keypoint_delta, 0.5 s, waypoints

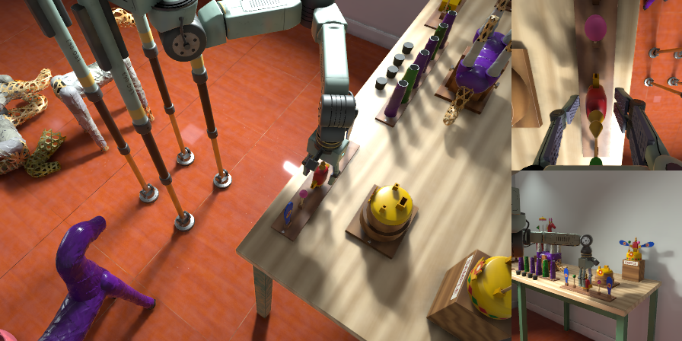R 157 821 524, 0 100 1, -81 -1 59, 58. Base. Camera 882, -2 84 55, 100 2 0

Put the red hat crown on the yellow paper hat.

R499506500477499519525500483
